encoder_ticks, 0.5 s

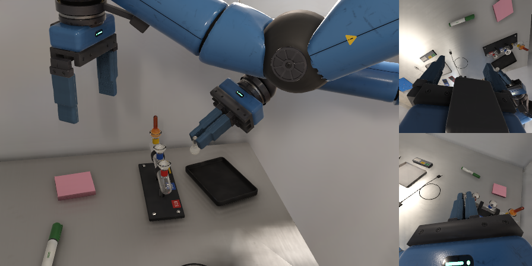R joints -10 7 86 52 -56 100, 579 23 165, 46 75 -48, 89 -38 26, 8. L joints 0 49 65 0 -114 0, 682 216 302, 0 0 -100, 0 -100 0, 94. Torso joints 830. Camera 255 813 648, 33 -81 -48, -92 -40 3
1930,2131,3029,2638,1411,3181,8,2048,2601,2789,2048,753,2047,94,830

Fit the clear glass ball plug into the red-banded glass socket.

1896,2095,2979,2820,1598,3207,6,2048,2601,2790,2048,753,2048,94,830
